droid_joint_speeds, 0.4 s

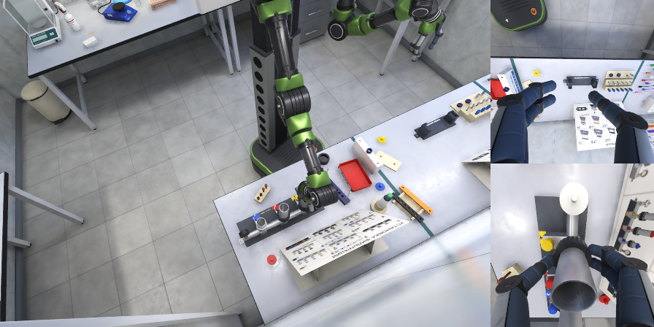R joints 26 34 36 -11 -109 -15, 515 -451 113, 1 -1 -100, 98 -18 1, 48, tips 0 -34 145, 12 31 146, -12 32 146. L joints 5 -3 135 -38 -98 -129, 448 324 386, 20 5 -98, 34 93 12, 48, tips 0 33 145, 12 -32 147, -12 -32 146. Torso joints 831. Base. Camera 717 -825 1218, -42 25 -87, 66 74 -10

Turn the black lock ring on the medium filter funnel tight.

[0.23, -0.23, 0.41, 1.12, 0.17, 1.77, 0.74, 0.000, 0.000, 0.000, 0.000, 0.000, 0.000, 0.000, 0.000, 0.000, 0.00, 0.00, 0.00, 0.00, 0.00, 0.00, 0.62, 0.000, 0.000, 0.000, 0.000, 0.000, 0.000, 0.000, 0.000, 0.000, 0.000, 0.000, 0.000, 0.000]
